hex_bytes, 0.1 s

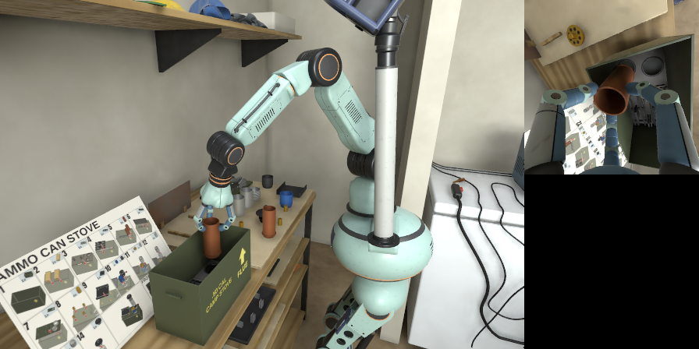R -149 459 858, -22 95 21, 28 27 -92, 45, tips 0 -31 146, 27 16 146, -26 15 146. Base. Camera 659, 0 34 94, 100 0 0

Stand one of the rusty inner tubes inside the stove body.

8188288AA800800800C98800800800800800800800800800800800800
